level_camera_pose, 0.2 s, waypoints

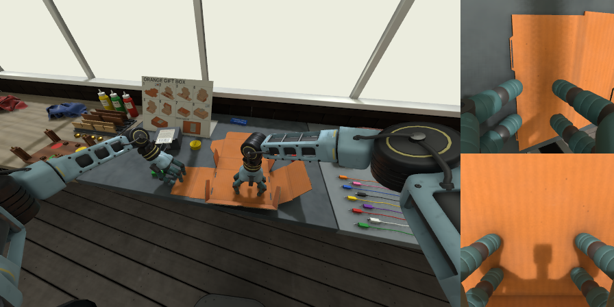R 74 518 352, 0 100 0, 99 0 -10, 66, tips 19 -40 131, 19 42 131, -19 41 131, -19 -42 131. L -217 511 403, 46 89 -5, 88 -46 -9, 26, tips 19 21 131, 19 -21 131, -19 -23 131, -19 21 131. Base. Head 6 43. Camera 535, 0 68 73, 100 0 0
R518630338500600500599500490066t500500500i500500500m500500500r500500500 L446628351546589495588454491026t500500500i500500500m500500500r500500500 B500500500 E500500

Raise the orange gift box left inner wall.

R519633338500600499599500490063t500501500i500497500m500498500 L449628351550586494586450491025t500500499i500501500m500503500r500501500
